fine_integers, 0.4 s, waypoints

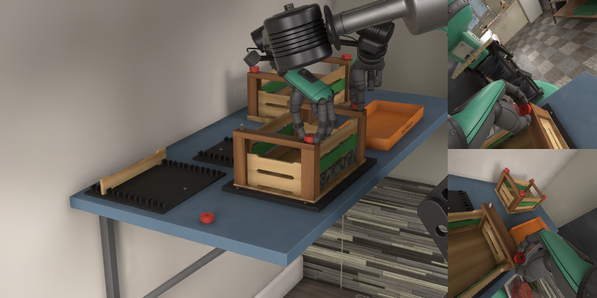R 353 -127 156, -1 0 -100, 51 -86 0, 21, tips 15 28 124, 24 64 125, 6 65 126, -10 40 66, -21 39 59. L 354 122 157, 0 -1 -100, 100 -3 0, 22, tips 15 -27 124, 24 -64 126, 6 -64 125, -10 -40 66, -21 -39 60. Base. Camera -285 1435 667, 51 -79 -35, -84 -54 -3
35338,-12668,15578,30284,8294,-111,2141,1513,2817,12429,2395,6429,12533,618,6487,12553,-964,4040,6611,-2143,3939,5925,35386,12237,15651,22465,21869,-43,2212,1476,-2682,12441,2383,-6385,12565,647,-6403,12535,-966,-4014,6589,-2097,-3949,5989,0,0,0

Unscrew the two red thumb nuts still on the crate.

35369,-12672,15448,28205,13903,-140,246,1825,5986,11106,2188,4901,12013,534,4778,11806,-960,4038,6103,-2094,3940,5619,35401,12242,15513,17932,25719,-23,326,1883,-5903,11149,2130,-4722,11912,528,-4868,11801,-962,-4007,6088,-2100,-3951,5660,13,4,2
